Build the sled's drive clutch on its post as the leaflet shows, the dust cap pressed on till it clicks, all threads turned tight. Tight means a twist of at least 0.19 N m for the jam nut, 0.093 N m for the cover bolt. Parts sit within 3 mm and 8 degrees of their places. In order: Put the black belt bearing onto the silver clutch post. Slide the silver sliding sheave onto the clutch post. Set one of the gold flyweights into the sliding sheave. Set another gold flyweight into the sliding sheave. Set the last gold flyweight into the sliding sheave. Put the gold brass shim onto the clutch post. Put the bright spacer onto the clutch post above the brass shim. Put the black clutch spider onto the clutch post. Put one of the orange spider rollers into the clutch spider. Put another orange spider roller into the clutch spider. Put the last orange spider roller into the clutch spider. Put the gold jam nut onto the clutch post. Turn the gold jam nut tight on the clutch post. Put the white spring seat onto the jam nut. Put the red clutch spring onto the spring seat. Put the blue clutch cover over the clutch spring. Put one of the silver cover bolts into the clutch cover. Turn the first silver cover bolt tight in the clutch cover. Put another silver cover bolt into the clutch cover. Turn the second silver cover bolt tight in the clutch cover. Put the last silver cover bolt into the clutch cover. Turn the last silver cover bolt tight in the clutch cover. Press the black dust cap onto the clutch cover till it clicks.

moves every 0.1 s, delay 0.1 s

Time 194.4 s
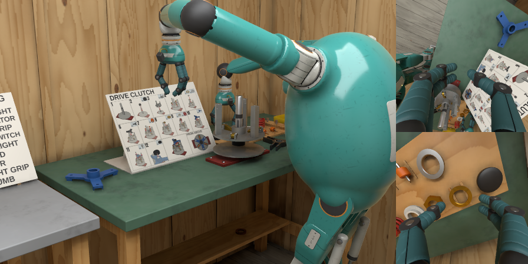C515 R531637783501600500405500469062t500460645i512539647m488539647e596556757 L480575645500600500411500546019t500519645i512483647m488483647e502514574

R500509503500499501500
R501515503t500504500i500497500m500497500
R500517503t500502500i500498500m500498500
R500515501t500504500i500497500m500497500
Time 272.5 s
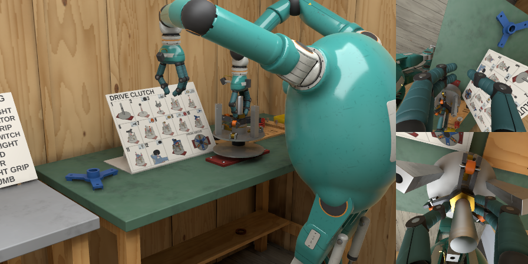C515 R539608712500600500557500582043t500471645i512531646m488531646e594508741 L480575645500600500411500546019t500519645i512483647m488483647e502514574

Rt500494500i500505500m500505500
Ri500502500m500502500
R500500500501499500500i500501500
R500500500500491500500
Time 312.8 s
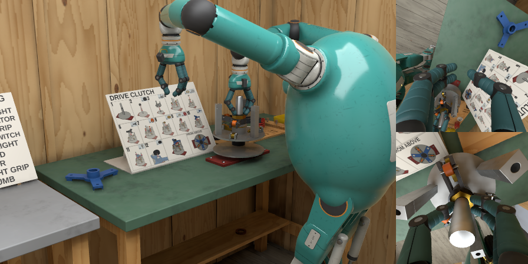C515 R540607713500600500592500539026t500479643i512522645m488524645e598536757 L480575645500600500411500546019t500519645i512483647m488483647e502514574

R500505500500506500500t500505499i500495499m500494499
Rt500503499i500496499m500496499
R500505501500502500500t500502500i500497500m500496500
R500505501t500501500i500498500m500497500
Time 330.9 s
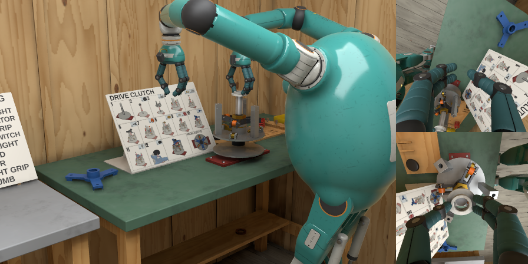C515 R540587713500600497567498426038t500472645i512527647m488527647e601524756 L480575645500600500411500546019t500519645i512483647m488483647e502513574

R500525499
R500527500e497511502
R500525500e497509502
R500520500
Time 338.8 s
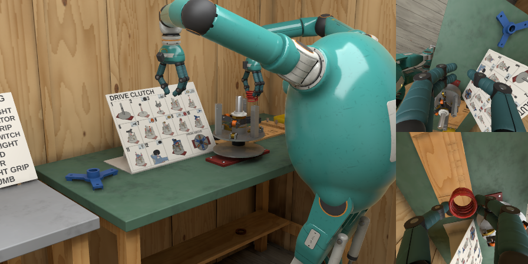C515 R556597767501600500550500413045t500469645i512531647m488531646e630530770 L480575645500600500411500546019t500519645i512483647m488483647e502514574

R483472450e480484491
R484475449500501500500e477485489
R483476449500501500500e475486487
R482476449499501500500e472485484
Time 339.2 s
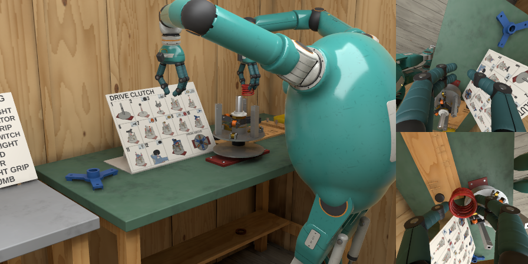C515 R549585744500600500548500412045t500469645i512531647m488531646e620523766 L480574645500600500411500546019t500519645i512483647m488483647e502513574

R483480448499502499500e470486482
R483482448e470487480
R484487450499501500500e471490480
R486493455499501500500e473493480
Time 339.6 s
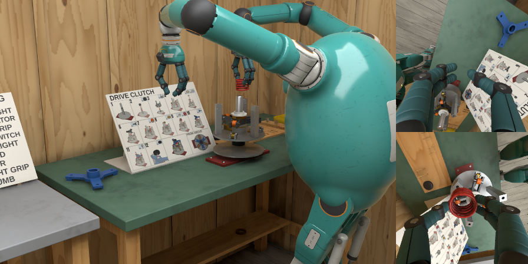C515 R542577722501600499546499411045t500469645i512531647m488531646e607517757 L480575645500600500411500546019t500519645i512483647m488483647e502513574

R490503470
R494508484
R498508494
hold
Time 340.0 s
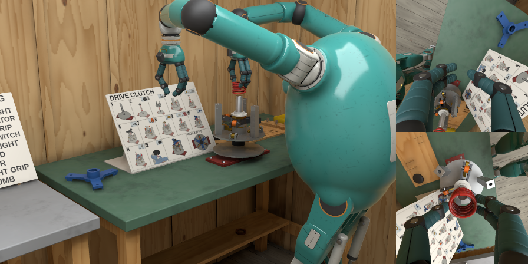C515 R539580712501600499545498411045t500469645i512531647m488531646e601517753 L480575645500600500411500546019t500519645i512483647m488483647e502513574

hold
hold
R501501501500501501500
R502503502500501502500
R502509501
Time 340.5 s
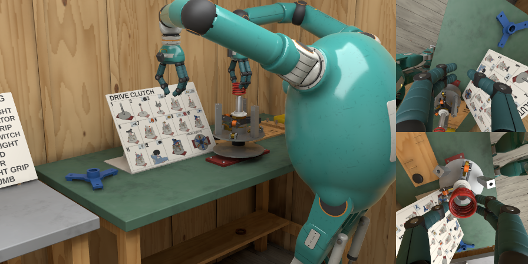C515 R539580713500600499545499411045t500469645i512531647m488531646e602518754 L480575645500600500411500546019t500519645i512483647m488483647e502513574

R501514500
R500520500
R499524500
R500525500e497510502
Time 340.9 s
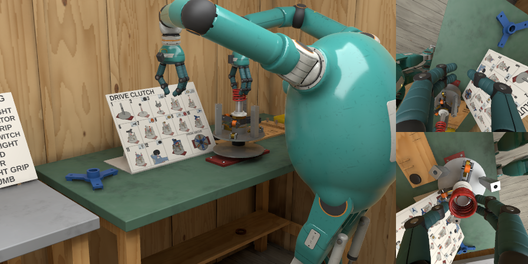C515 R539589713499600499545499411045t500469645i512531647m488531646e601522755 L480575645500600500411500546019t500519645i512483647m488483647e502513574

R500522500e498508502
R500517500e498507502
R500512500
R500508500
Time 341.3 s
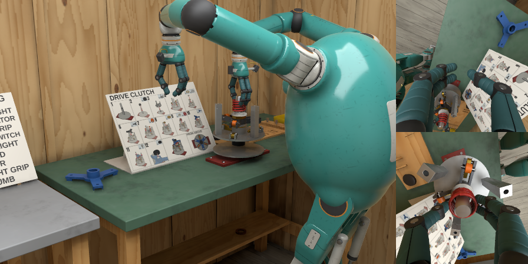C515 R539597713499600499545499411045t500469645i512531647m488531646e600526756 L480575645500600500411500546019t500519645i512483647m488483647e502514574

R500506500t500512497i500490498m500491498
R500504500t500504499i500497499m500497499
Rt500499500i500501500m500501500
Rt500498500i500502500m500502500
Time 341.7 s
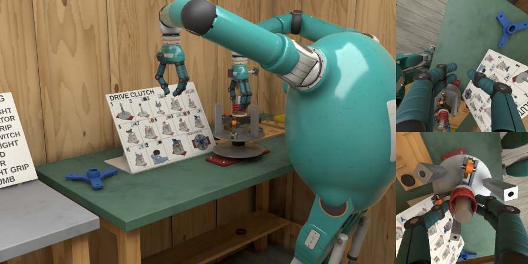C515 R539599713499600499545499411049t500467645i512533647m488533646e599526756 L480575645500600500411500546019t500519645i512483647m488483647e502514574

Rt500497500i500503500m500503500
Rt500496500i500504500m500504500
Rt500495500i500504500m500504500
Rm500502500
Rt500498500m500501500
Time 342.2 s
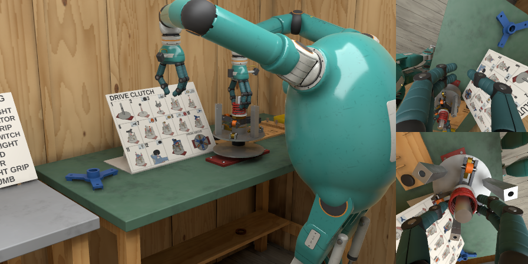C515 R539599713499600499545499411057t500462645i512537647m488537646e599527756 L480575645500600500411500546019t500519645i512483647m488483647e502514574

hold
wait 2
R500491500
R501480501
R506471507
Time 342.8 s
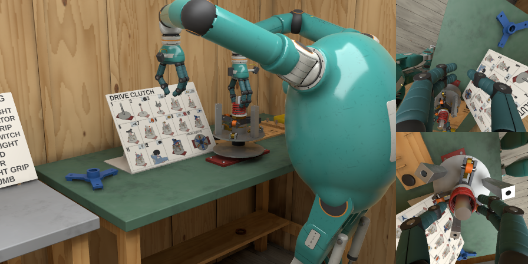C515 R539595713499600499545499411058t500462645i512537647m488537646e600525756 L480575645500600500411500546019t500519645i512483647m488483647e502514574

R513467514
R523470526e533484513
R532476536e544487518
R537483542e549493519
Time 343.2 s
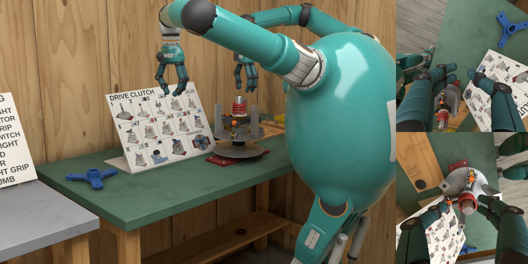C515 R549582724499600499545500411058t500462645i512537647m488537646e614518761 L480574645500600501411500546019t500519645i512483647m488483647e502513574

R539489543e551499518
R539490544e551500514
R539492544e551500510
R540494544
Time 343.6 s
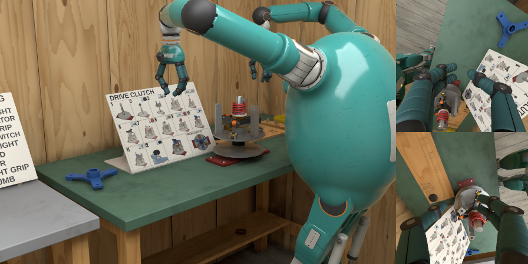C515 R566577743499600499545499411058t500462645i512537647m488537646e637518768 L480575645500600500411500546019t500519645i512483647m488483647e502513574

R539494543501500499500
R537495541
R533496537
R524498528
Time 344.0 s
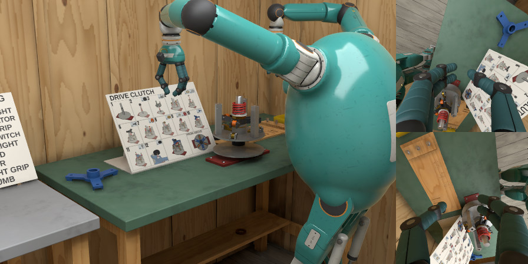C515 R582575761499600499545500411058t500462645i512537647m488537646e657520769 L480575645500600500411500546019t500519645i512483647m488483647e502513574

R515499517
R507499508
hold
hold
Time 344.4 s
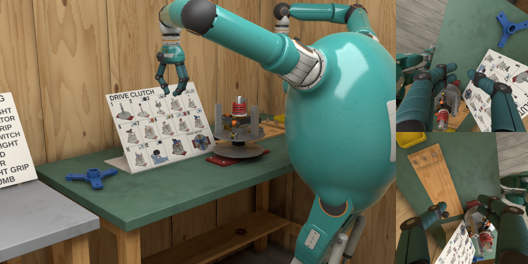C515 R586575766499600500545500411058t500462645i512537647m488537646e661521768 L480575645500600500411500546019t500519645i512483647m488483647e502513574

hold
hold
hold
B501504494
B503512485
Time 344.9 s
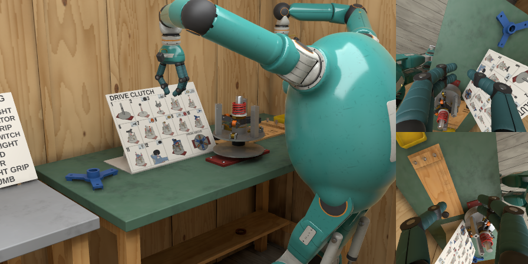C515 R587575766500600500544500410058t500462645i512537647m488537646e661521768 L480575646500600500412500547019t500519645i512483647m488483647e501513574

B505519474
B507525466
B508529461
B508531459
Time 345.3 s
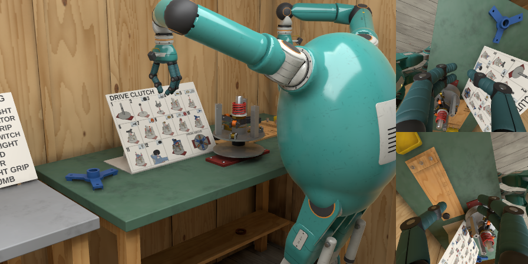C515 R589575762500600500535500406058t500462645i512537647m488537646e664521757 L471575653500600500417500555019t500519645i512483647m488483647e486513580

B508530461
B507526465
B506520472
B504514481
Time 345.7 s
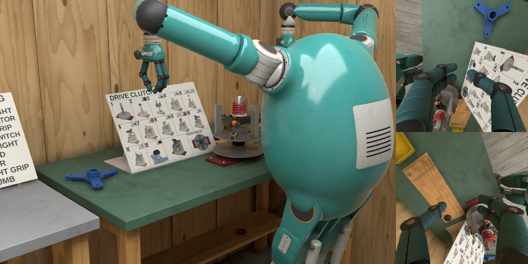C515 R592575757500600500525500403058t500462645i512537647m488537646e666521744 L462575661500600500423500564019t500519645i512483647m488483647e469513587

hold
hold
hold
hold
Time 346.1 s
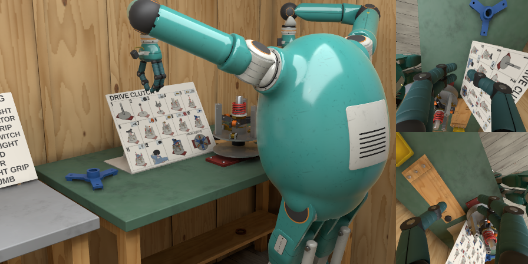C515 R593575757500600500524500403058t500462645i512537647m488537646e666521743 L462575663500600500424500565019t500519645i512483647m488483647e468513588

hold
hold
R500500500
hold
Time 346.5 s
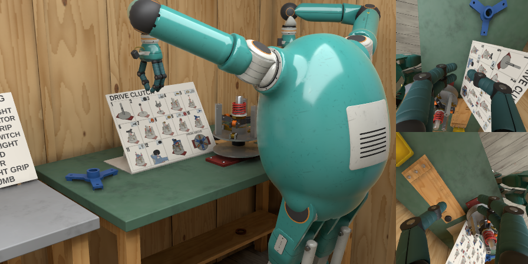C515 R592575757500600500524500403058t500462645i512537647m488537646e666521743 L462575663500600500424500565019t500519645i512483647m488483647e468513588

hold
hold
L494506499t500504500i500496500m500496500
L488514497500501500500t500512500i500488500m500488500
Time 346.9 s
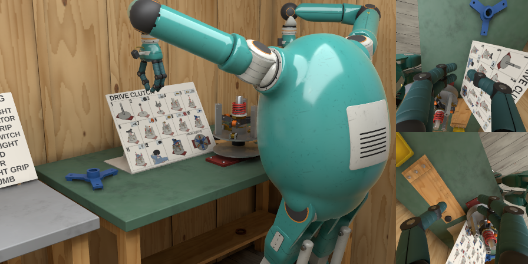C515 R592575757500600500524500403058t500462645i512537647m488537646e666521743 L461576662500600500424500565020t500519645i512482647m488482647e467514588

L480524495500502500500t500519500i500481500m500481500
L472533493500503500500
L466539492500503500500t500510500
L464541492500503501500
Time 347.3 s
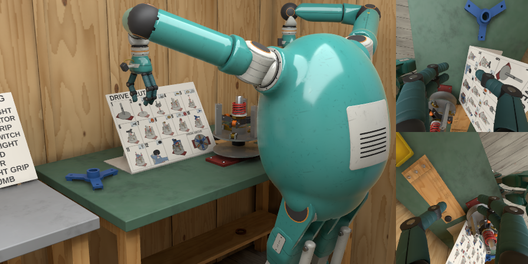C515 R592575757500600500524500403058t500462645i512537647m488537646e666521743 L449589660501600500426500568055t500537645i512465647m488465647e465518588

L464542491500504501500i500498500
L464542491500504501500e494512509
L464542492500503501500e494511513
L463542492500503500500e494513515
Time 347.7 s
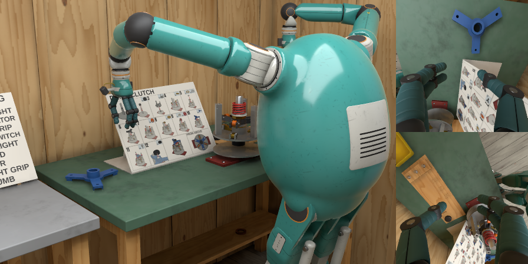C515 R592575757500600500524500403058t500462645i512537647m488537646e666521743 L434608656500600499430501572057t500538645i512463647m488463647e463524592

L463542491501504500500
L464541491501504501500
L467539492500503501500
L471534494500502501500
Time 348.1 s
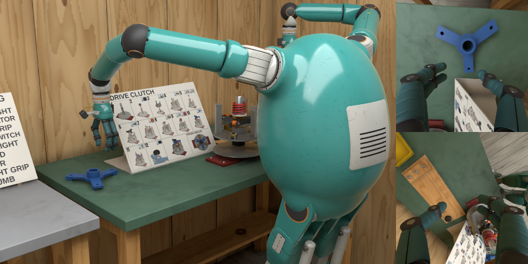C515 R592575757500600500524500403058t500462645i512537647m488537646e666521743 L418626652501600500434501575057t500538645i512463647m488463647e459533600

L479525496500502501500
L487516497
L494507498
L498502500
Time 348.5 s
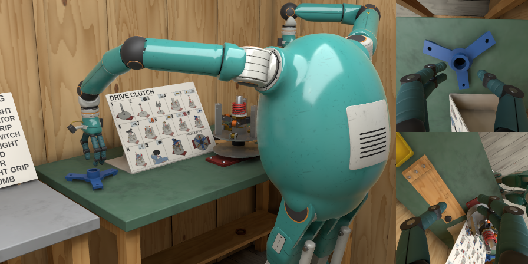C515 R592575757500600500524500403058t500462645i512537647m488537646e666521743 L412634650500600499436501576057t500538645i512463647m488463647e458540605

hold
L500500500
L500501499t500499500i500501500m500501500
L501505498
L501510497
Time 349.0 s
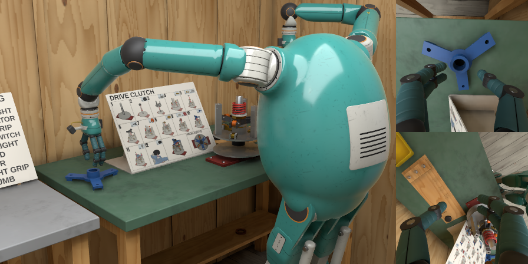C515 R592575757500600500524500403058t500462645i512537647m488537646e666521743 L411634650500600500436500576057t500538645i512463647m488463647e458540605

L501516497501499500500t500495500i500504500m500504500
L501520497t500498500i500502500m500502500
L501517498t500495499i500504499m500504499
L501512500t500501500i500499500m500499500
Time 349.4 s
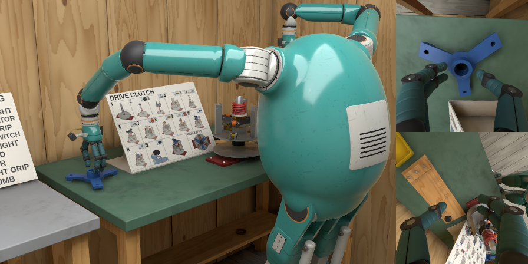C515 R592575757500600500524500403058t500462645i512537647m488537646e666521743 L412642649500600500435500576052t500535645i512466647m488466647e458544605

L500506500i500499500m500499500
hold
hold
Lt500496500i500504500m500504500
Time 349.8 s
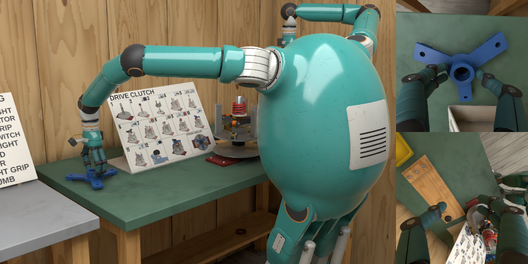C515 R592575757500600500524500403058t500462645i512537647m488537646e666521743 L412644649500600501435500576053t500535645i512466647m488466647e458545605

Lt500488500i500512500m500512500
Lt500494499i500505499m500505499
Lt500498500i500502500m500502500
Lt500499500i500501500m500502500
Lt500489498i500509499m500508499
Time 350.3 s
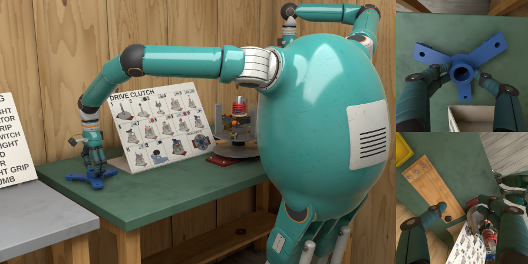C515 R592575757500600500524500403058t500462645i512537647m488537646e666521743 L412644649500600501435500576041t500530645i512471646m488472646e458545605

Lt500479494i500516496m500516496
Lt500475490i500520494m500519494
Lt500476491
Lt500476491i500520494m500519494
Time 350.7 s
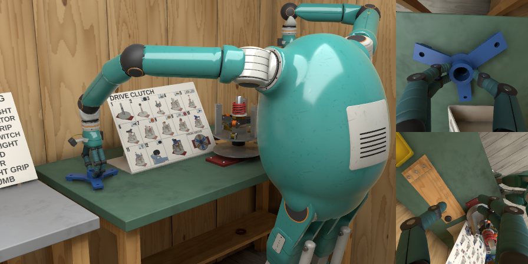C515 R592575757500600500524500403058t500462645i512537647m488537646e666521743 L412644649500600500435500576034t500526645i512474646m488475646e458545605

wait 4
L500499501
hold
hold
L500499500
hold
L500497500
L501489500
L503478499
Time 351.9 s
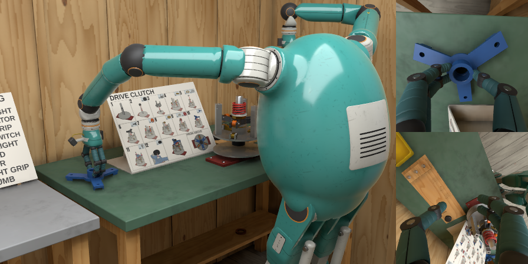C515 R592575757500600500524500403058t500462645i512537647m488537646e666521743 L412642649500600500435500576034t500526645i512474646m488475646e458544605

L510463498
L520452498500499500500e506465478
L532450499500498500500e509465472
L543455500499498499500
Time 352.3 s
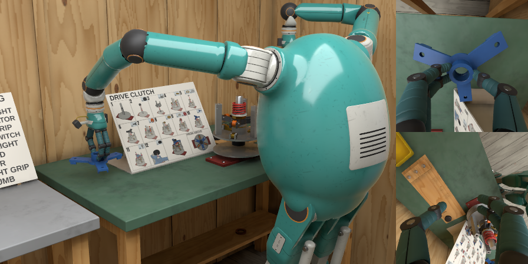C515 R592575757500600500524500403058t500462645i512537647m488537646e666521743 L421623648499600501434499575034t500526645i512474646m488475646e460530595

L549460501499497499500
L552463504500496500500
L555467507500496499500
L556470509500496499500
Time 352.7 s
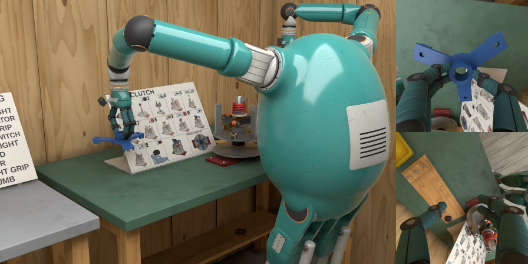C515 R592575757500600500524500403058t500462645i512537647m488537646e666521743 L443607650499600501430499571034t500526645i512474646m488475646e465524583

L557472512500496499500
L557473515499495499500
L557475518499495499500e500486515
L557477520500496499500e500483522
